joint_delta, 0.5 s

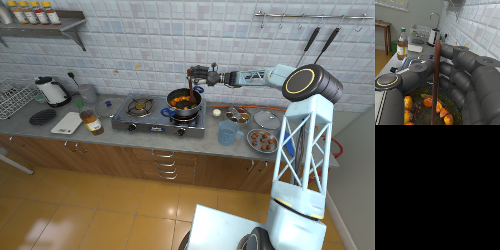R joints 8 56 35 75 69 67 -42, 833 435 375, -10 100 -3, 98 10 16, 1, tips 0 -15 175, 30 9 178, 0 9 177, -30 9 178. Torso joints 515. Base. Head 16 48. Camera 16 225 845, 65 18 -74, 27 -96 0

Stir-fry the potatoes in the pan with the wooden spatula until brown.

R517455521605514494509499t500526486i500485493m500482491r500485493 B500500500
